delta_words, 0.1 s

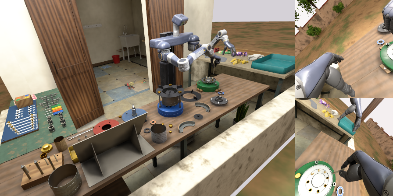R 608 541 1573, 5 100 2, 94 -5 35, 0, tips 16 38 124, 16 55 125, 6 44 67, -10 41 59, -21 40 53. L 803 490 1741, -1 100 0, -50 0 86, 96, tips 15 12 123, 21 -106 124, 4 -106 125, -13 -107 122, -28 -104 102. Base. Camera 782, -4 47 88, 100 9 0

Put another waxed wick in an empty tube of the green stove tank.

R right 1 down 22 away 2 tipaway 0t500506498i501495498m500500500r500500500l500500500 L right 0 B500500500
